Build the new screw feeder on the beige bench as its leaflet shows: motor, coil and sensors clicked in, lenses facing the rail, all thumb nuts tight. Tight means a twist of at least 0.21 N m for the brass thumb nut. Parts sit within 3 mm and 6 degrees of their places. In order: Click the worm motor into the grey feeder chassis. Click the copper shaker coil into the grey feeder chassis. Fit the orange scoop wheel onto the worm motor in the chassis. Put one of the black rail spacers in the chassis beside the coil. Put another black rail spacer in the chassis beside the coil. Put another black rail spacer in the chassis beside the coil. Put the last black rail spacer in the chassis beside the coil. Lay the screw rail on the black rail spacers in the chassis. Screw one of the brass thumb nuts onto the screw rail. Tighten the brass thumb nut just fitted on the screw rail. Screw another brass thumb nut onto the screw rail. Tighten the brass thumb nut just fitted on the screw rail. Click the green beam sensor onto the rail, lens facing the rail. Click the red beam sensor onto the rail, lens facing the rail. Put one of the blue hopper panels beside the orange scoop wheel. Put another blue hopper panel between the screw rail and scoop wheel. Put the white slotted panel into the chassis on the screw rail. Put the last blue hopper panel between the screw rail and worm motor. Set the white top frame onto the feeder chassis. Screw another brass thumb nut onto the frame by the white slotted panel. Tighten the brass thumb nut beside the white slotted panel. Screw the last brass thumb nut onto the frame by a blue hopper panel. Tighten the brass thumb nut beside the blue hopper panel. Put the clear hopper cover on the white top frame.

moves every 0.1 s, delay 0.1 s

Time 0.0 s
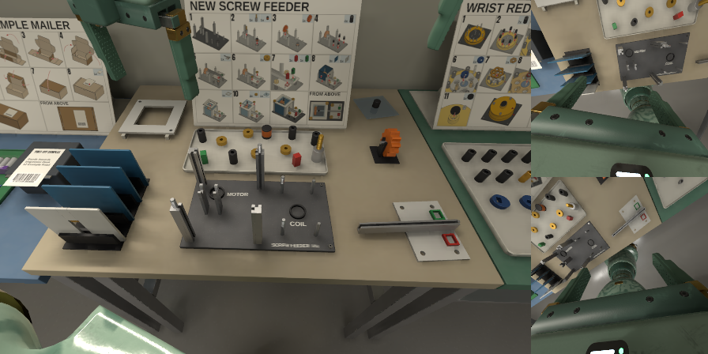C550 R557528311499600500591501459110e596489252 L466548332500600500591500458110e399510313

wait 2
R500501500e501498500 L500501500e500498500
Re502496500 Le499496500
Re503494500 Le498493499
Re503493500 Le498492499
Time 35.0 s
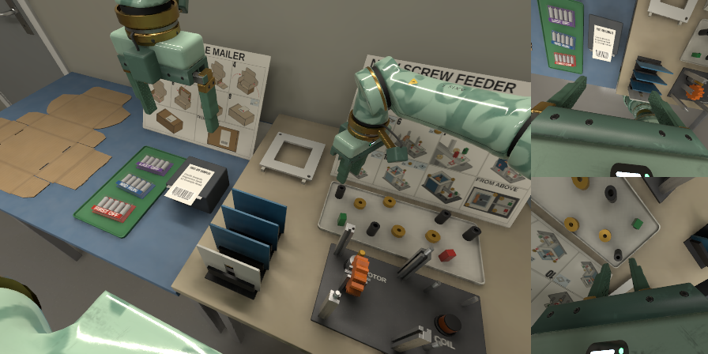C550 R550616349500600499418499442033e577546284 L469567339500600500591500458110e400519319

R501520502
hold
R500502500
hold
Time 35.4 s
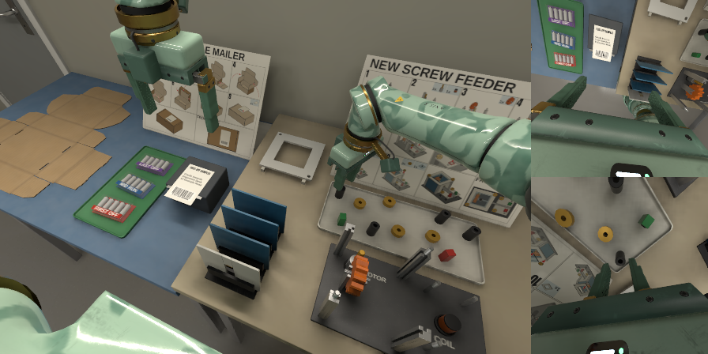C550 R550621350500600500419499441033e576549284 L469567339500600500591500458110e400519319

R500500499
hold
R500502499
R499510499
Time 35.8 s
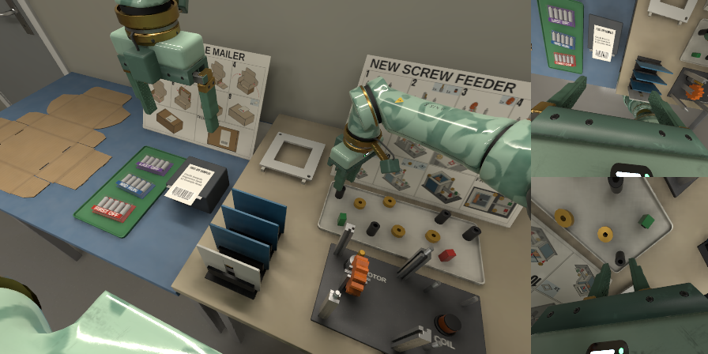C550 R550622350500600500419500441033e576549284 L469567339500600500591500458110e400519319

R499516499
R499516499
R499512500
R499507499
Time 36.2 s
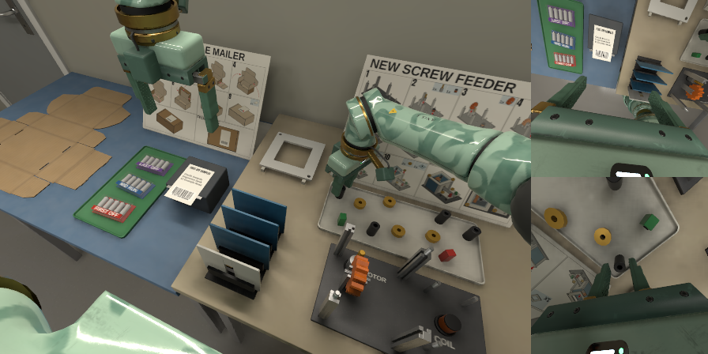C550 R550628349500600500419500441033e574553284 L469567339500600500591500458110e400519319

hold
hold
R500499500501500500467
hold
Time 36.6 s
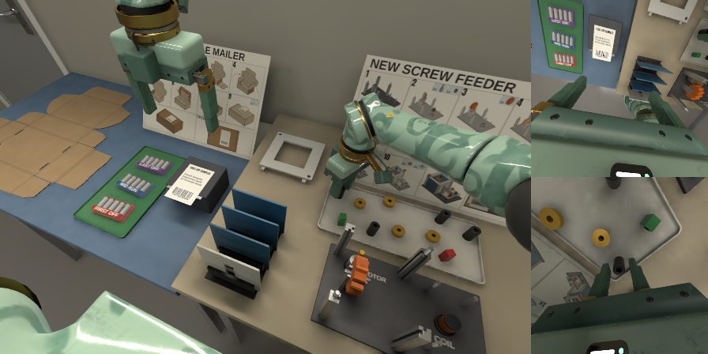C550 R550629349500600500419500441022e574554284 L469567339500600500591500458110e400519319

hold
hold
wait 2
R501489498
R502477496
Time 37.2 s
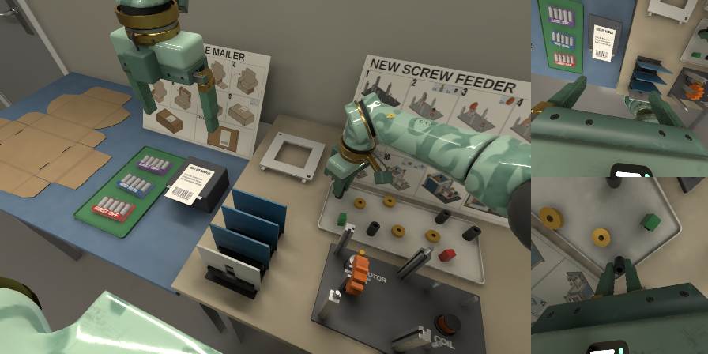C550 R550628349500600500419500441019e575554284 L469567339500600500591500458110e400519319

R507465488
R511459478499500500500
R518458467
R522461458
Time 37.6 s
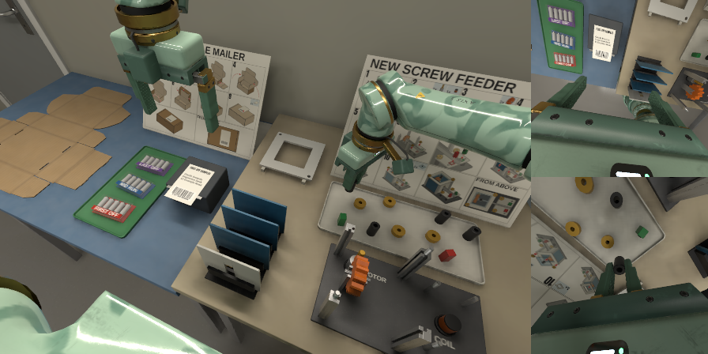C550 R554611341500600501419501441019e590541280 L469567339500600500591500458110e400519319

R525465452e551477470
R527469450
R528472449
R527473449
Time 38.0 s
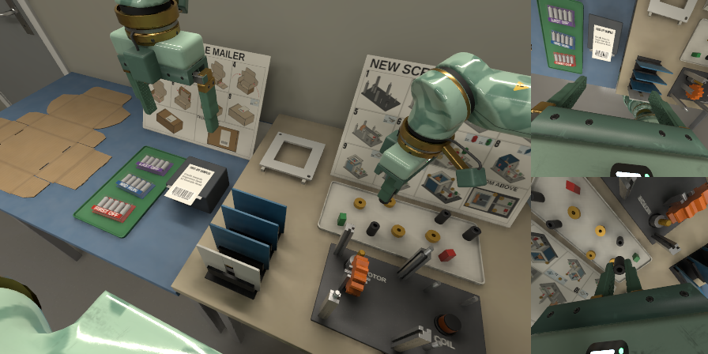C550 R563599324500600502419501441019e606534270 L469567339500600500591500458110e400519319

R527475447
R528481447
R527498449
R524518454
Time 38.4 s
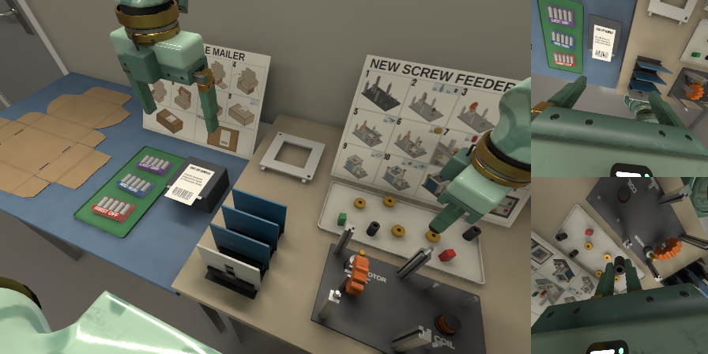C550 R575591300500600502419501441019e624527247 L469567339500600500591500458110e400519319

R517537468
R509546483
R503542493
R500530497
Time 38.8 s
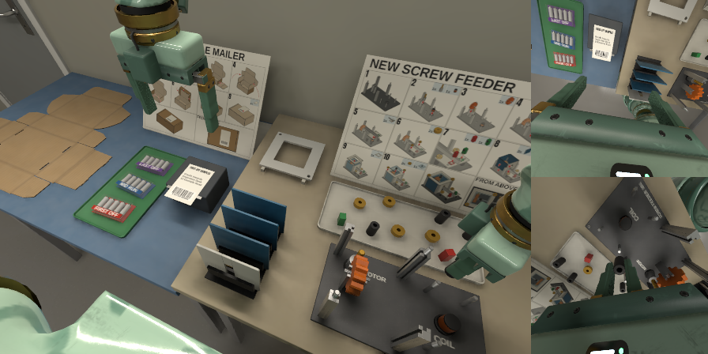C550 R580608291500600500419500441019e628536240 L469567339500600500591500458110e400519319

R500515499
R500505499
hold
hold
R500501500
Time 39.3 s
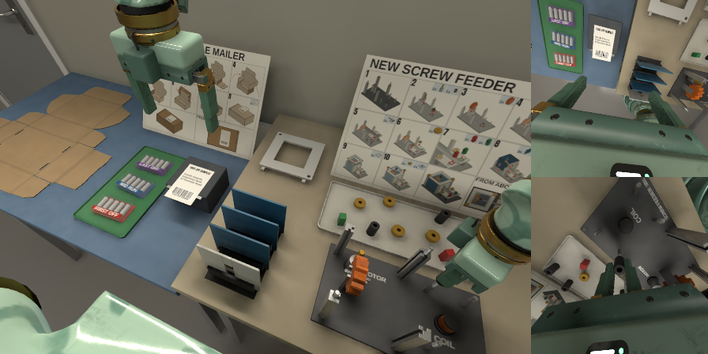C550 R580612291500600500419501441019e628538240 L469567339500600500591500458110e400519319

R500503501
R500507500
R500510500
R500507499
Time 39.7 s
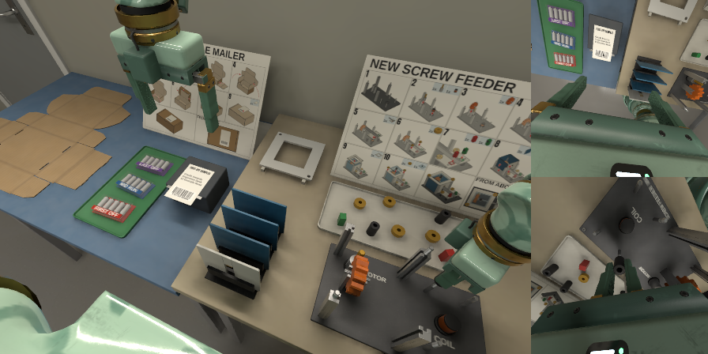C550 R580614291500600500419500441019e628539241 L469567339500600500591500458110e400519319

hold
hold
R500500500
hold
R499505500
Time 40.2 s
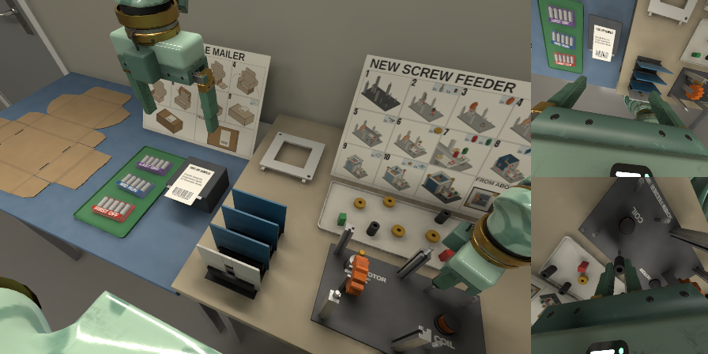C550 R580616291500600500419501441019e628540241 L469567339500600500591500458110e400519319

R499513499
R500521499
R500524500
R500522499
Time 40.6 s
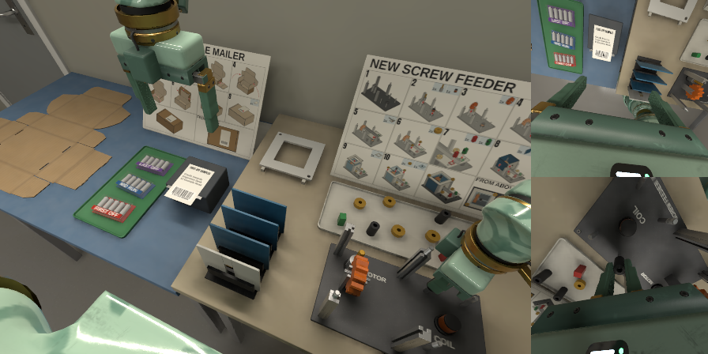C550 R580623291501600500419500441019e627544242 L469567339500600500591500458110e400519319

R500516499
R500509499
hold
hold
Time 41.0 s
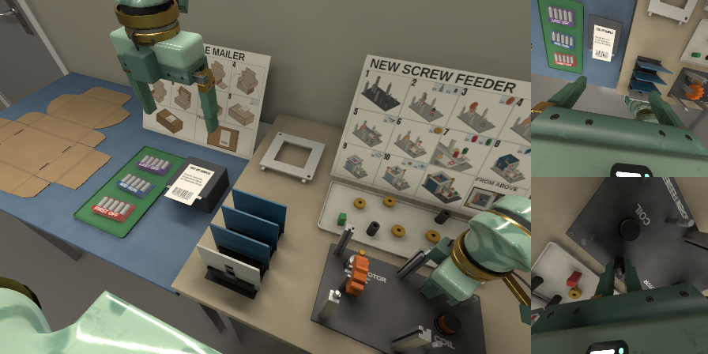C550 R580628291501600500419501441019e627547242 L469567339500600500591500458110e400519319

R499501500500500500511
hold
hold
hold
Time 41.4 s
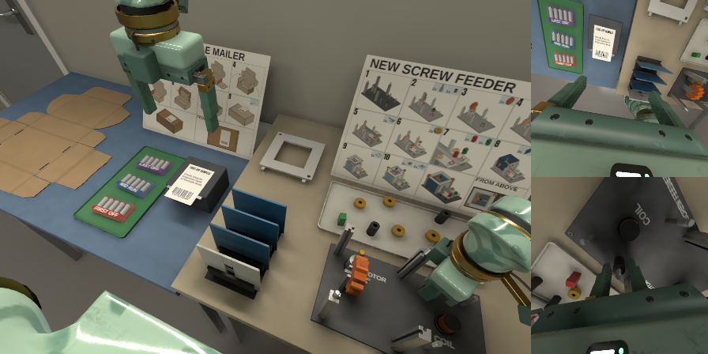C550 R580628291501600500419501441030e627547242 L469567339500600500591500458110e400519319

R500497499
R500489500
R500479500
R501466500
R503457503
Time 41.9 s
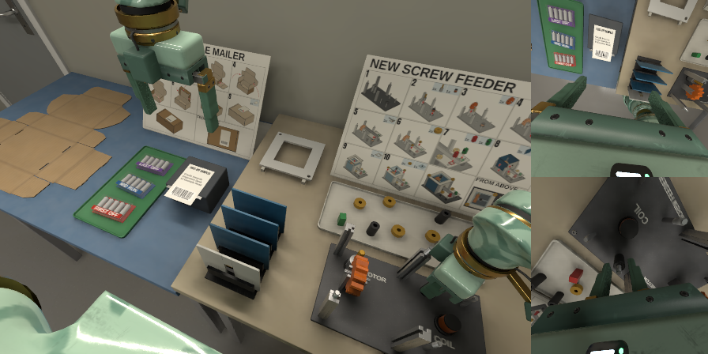C550 R580624291501600501419501441030e627545242 L469567339500600500591500458110e400519319

R509460515
R517471529500500500503
R525492540
R528510545499500500504
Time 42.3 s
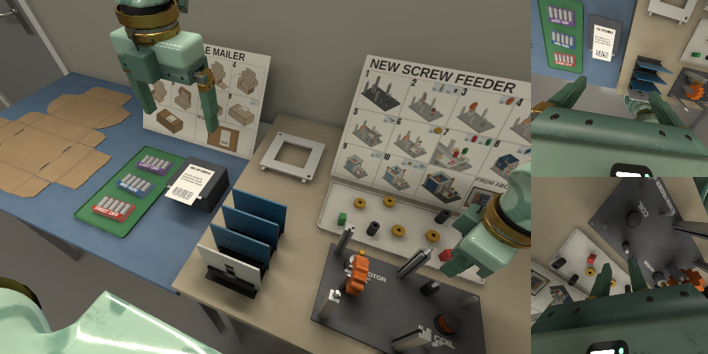C550 R585608299500600501419501441033e627537243 L469567339500600500591500458110e400519319

R529520546
R529522546
R528521544
R525519540
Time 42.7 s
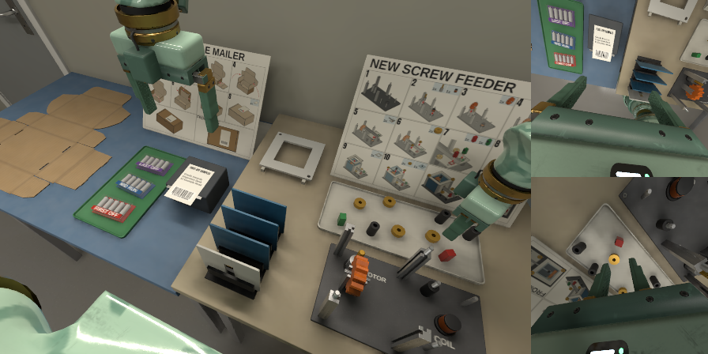C550 R597616318499600499419499441034e620542254 L469567339500600500591500458110e400519319

R520515531
R514511522
R508505511
R503502503
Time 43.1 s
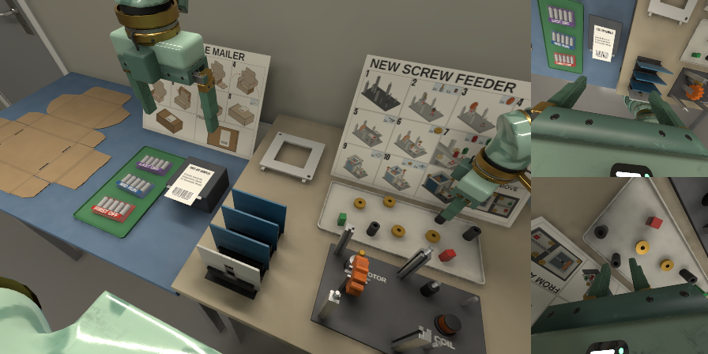C550 R605621330499600499419499441034e614546261 L469567339500600500591500458110e400519319

hold
hold
R500508500
R499516500
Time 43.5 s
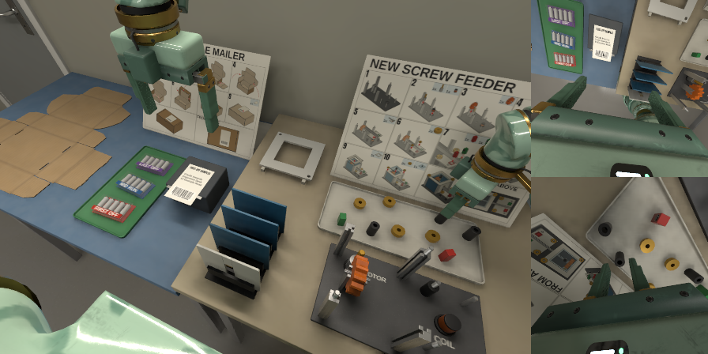C550 R605621330500600500419500441034e614546261 L469567339500600500591500458110e400519319

R499518500
R500514500
R500507500
hold
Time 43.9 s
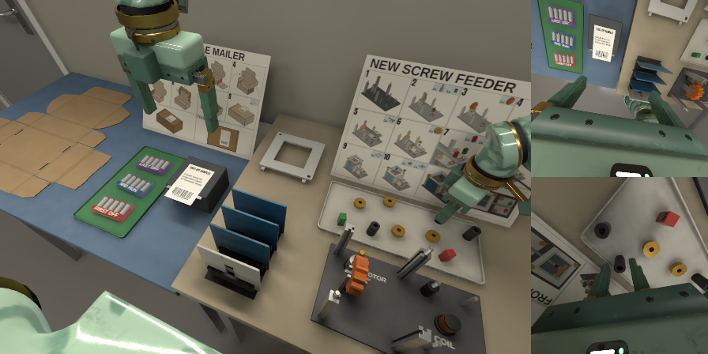C550 R605628330500600500419500441034e613550262 L469567339500600500591500458110e400519319

hold
R499500499501500500466
hold
R500499499500500500500
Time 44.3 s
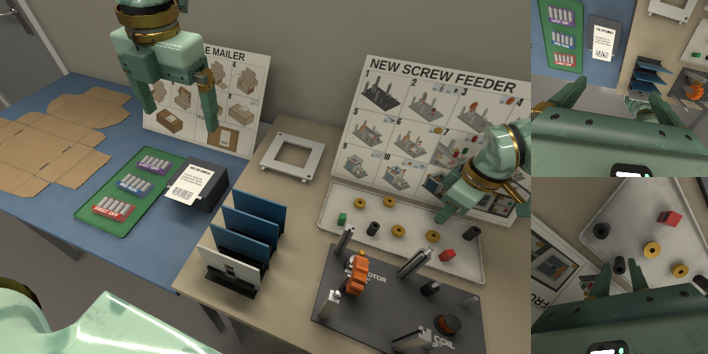C550 R605628330500600500419500441019e613550262 L469567339500600500591500458110e400519319

hold
hold
R500500500
hold
hold
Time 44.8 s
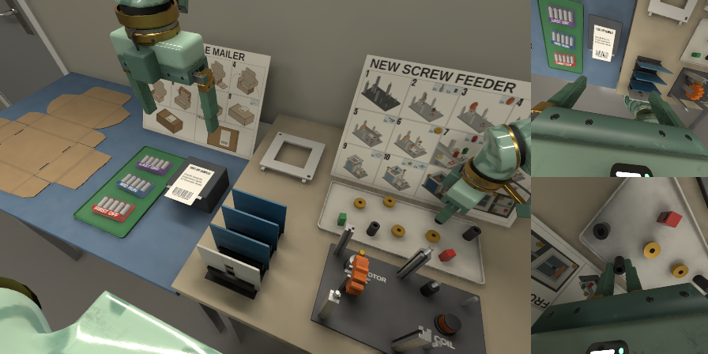C550 R605628330500600500419500441019e613550262 L469567339500600500591500458110e400519319

R499490498
R499481494
R496474482
R493473468
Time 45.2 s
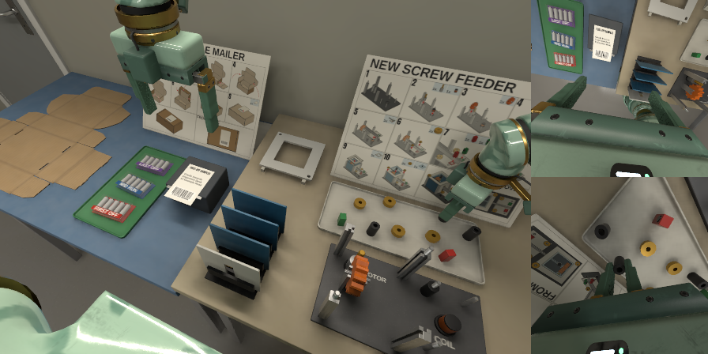C550 R604622327500600501419501441019e616546259 L469567339500600500591500458110e400519319

R491476455
R489481447
R488487443
R488491443
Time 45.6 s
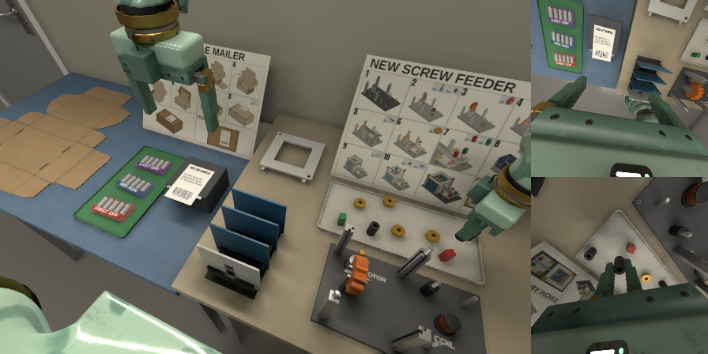C550 R600614310501600502419502441019e625540247 L469567339500600500591500458110e400519319

R488495445
R489498450
R492502462499500501500
R495506475e504499485
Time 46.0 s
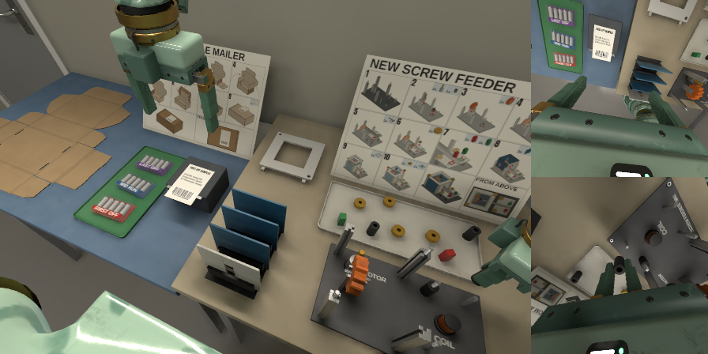C550 R595613288500600501419501441019e632539228 L469567339500600500591500458110e400519319

R497506488e501499495
hold
R499500499
hold
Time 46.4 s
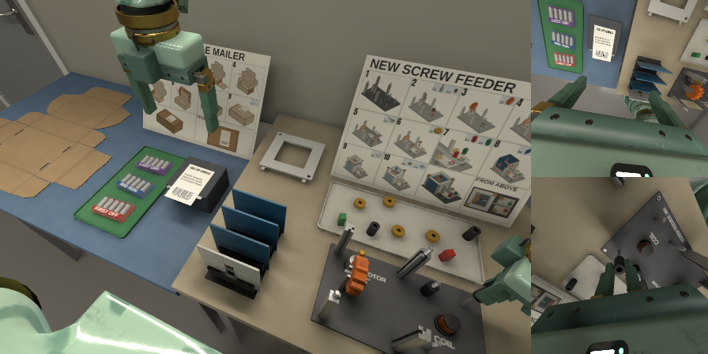C550 R595615285500600501419500441019e632539227 L469567339500600500591500458110e400519319

hold
R501501500
R501503500
R500507500
R500510500
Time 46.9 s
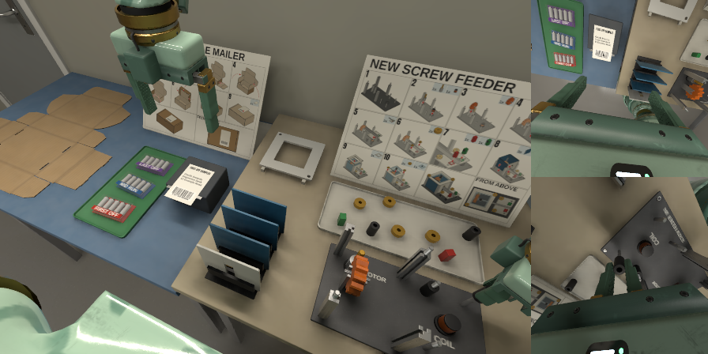C550 R595616285500600501419500441019e632539227 L469567339500600500591500458110e400519319

R500507500
hold
hold
R500508499
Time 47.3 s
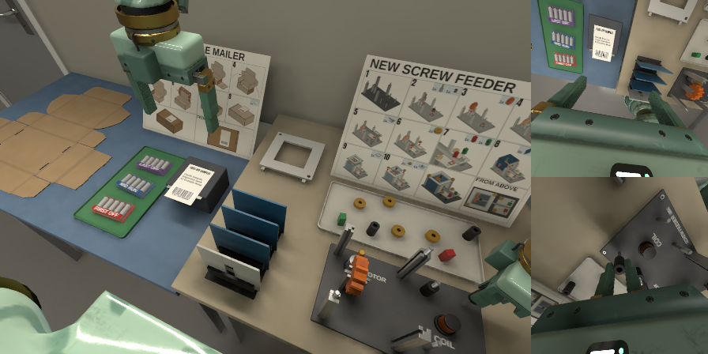C550 R595618285500600501419500441019e632540227 L469567339500600500591500458110e400519319

R500516499
R500519500
R500518500
R499514499
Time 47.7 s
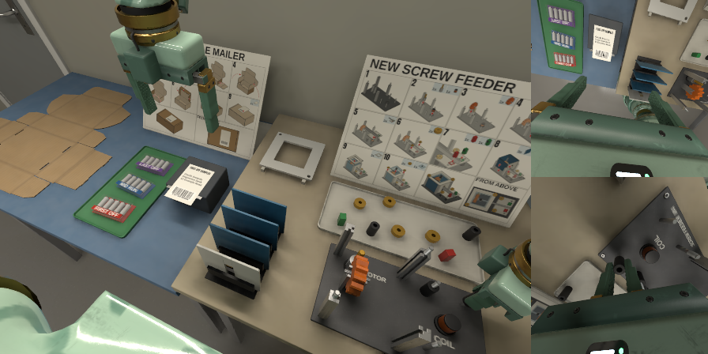C550 R595624285500600500419500441019e632544229 L469567339500600500591500458110e400519319

R499510499
R500505500
hold
hold
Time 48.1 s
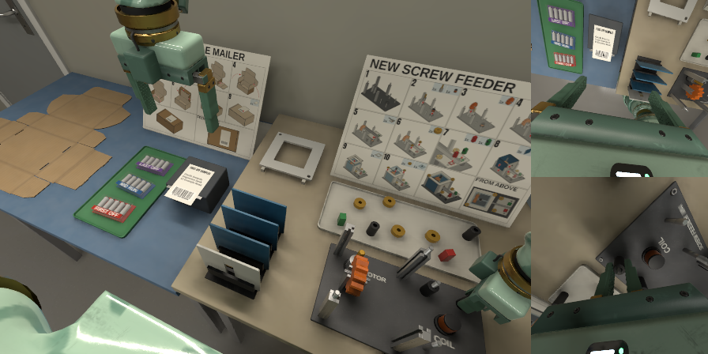C550 R595628285500600501419500441019e632545229 L469567339500600500591500458110e400519319

hold
R500500500
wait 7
R500500500500500500510
hold
hold
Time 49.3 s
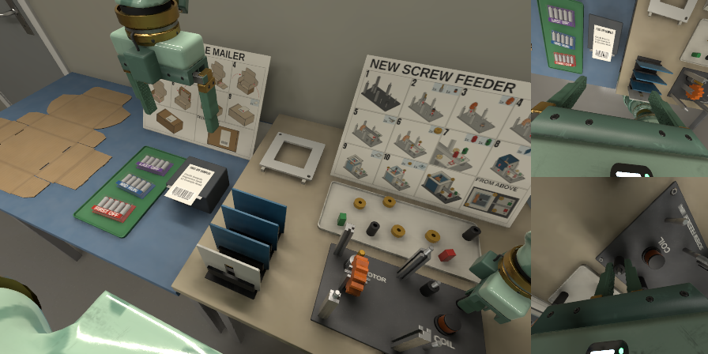C550 R595628285500600500419500441029e632545229 L469567339500600500591500458110e400519319

hold
R500498499
R500492499
R500484499
R500475500
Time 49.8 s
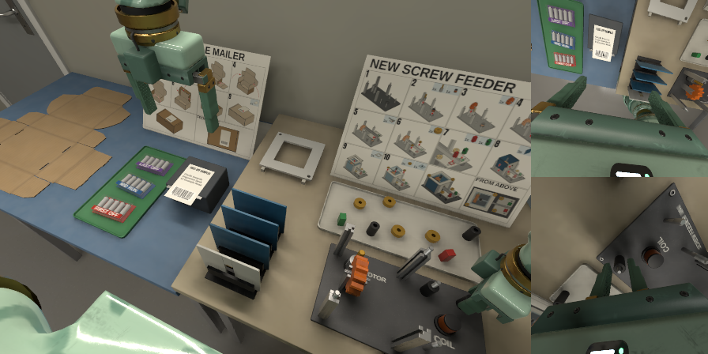C550 R595625285500600501419500441029e632544228 L469567339500600500591500458110e400519319

R500470500
R500473500
R500480500
R499490500
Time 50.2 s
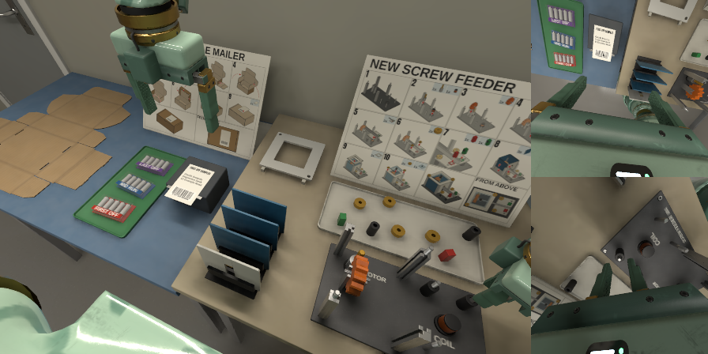C550 R595614285500600501419500441029e633539226 L469567339500600500591500458110e400519319

hold
R500500499
hold
B499499500
B491496500
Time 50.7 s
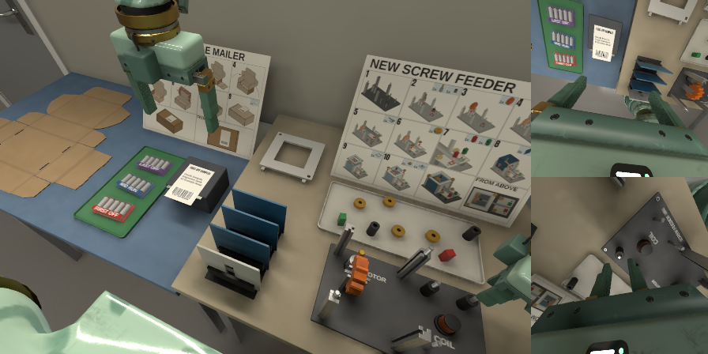C550 R595613285500600500419500441029e633539226 L469567339500600500591500458110e400519319

B480490500
B471485501
R500498496 B469484501
B475487500
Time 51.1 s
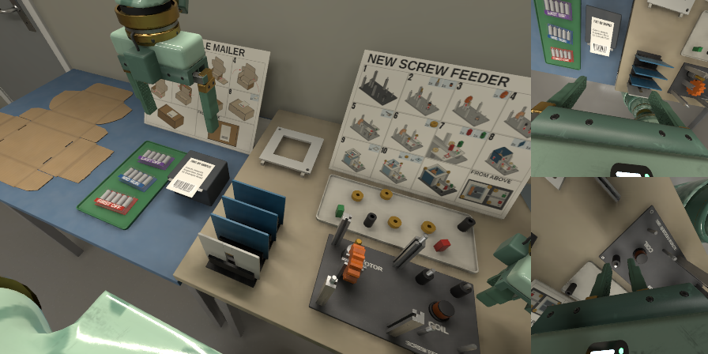C550 R595613285500600500419500441029e633539225 L469567339500600500591500458110e400519318

B487493500
hold
hold
hold
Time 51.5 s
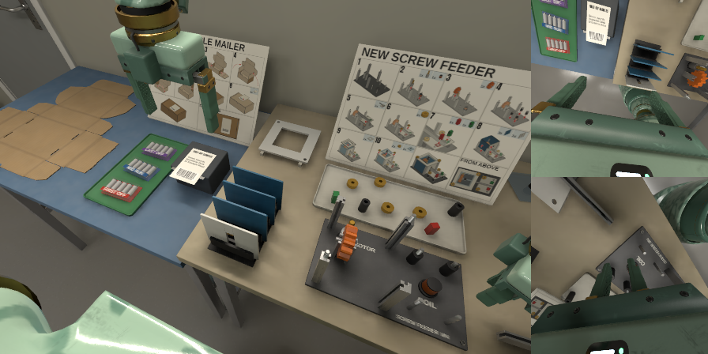C550 R595613285500600500419500441029e633539226 L469568339500600500591500458110e400519319

hold
hold
hold
R503501509500499500500
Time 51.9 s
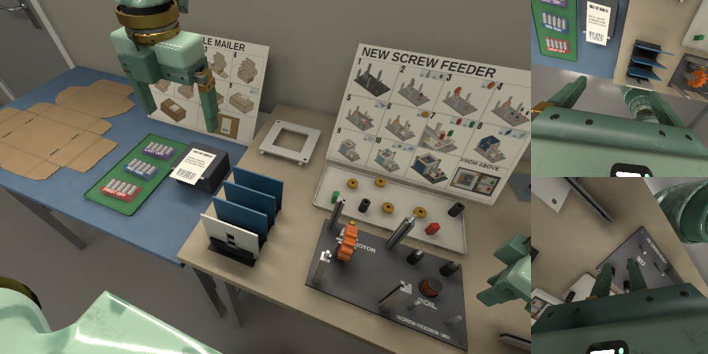C550 R595613285500600501419500441029e633539226 L469567339500600500591500458110e400519319

R507503518500498500503
R512505530500496500500
R517506541500495500500
R519507549500493500500
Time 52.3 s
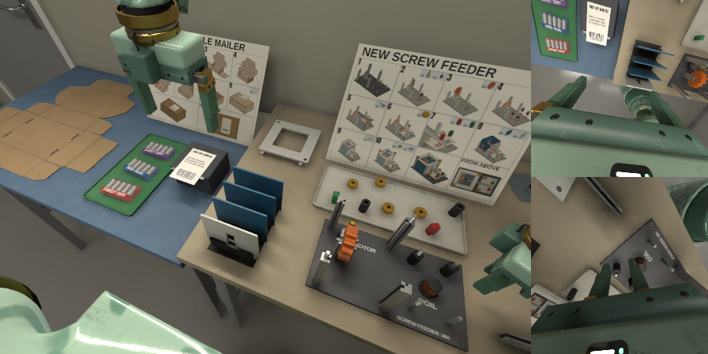C550 R599615294500600500422500438032e630539235 L469567339500600500591500458110e400519319

R520508552500491499500
R521508554501490499500
R522508554501490499500
R521508550501492500503
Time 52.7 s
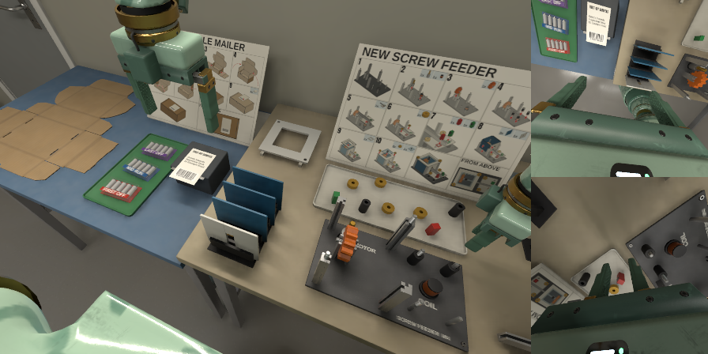C550 R608618316500600499430499429032e622542251 L469567339500600500591500458110e400519319

R518506546501493500500
R514505536501495499500
R510503526
R506502513501499499500
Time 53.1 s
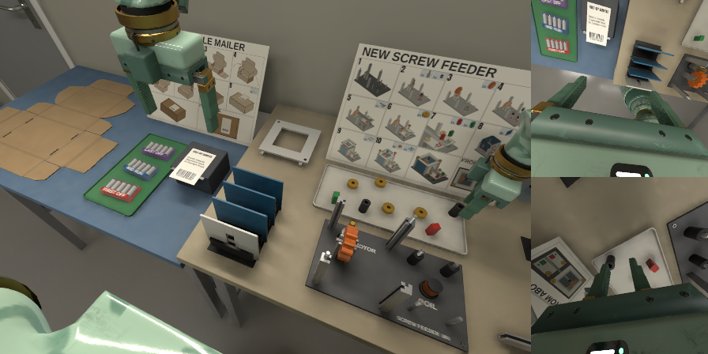C550 R614621331499600499436499423035e613545262 L469567339500600500591500458110e400519319

R503500505
hold
hold
hold
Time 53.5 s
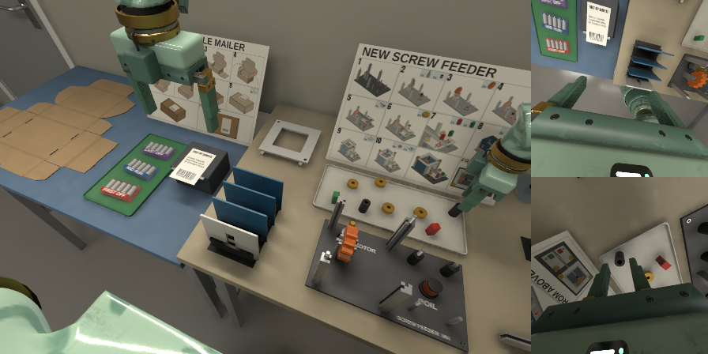C550 R616621335500600500437500422035e610547266 L469567339500600500591500458110e400519319

hold
R500499499
hold
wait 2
R499508499
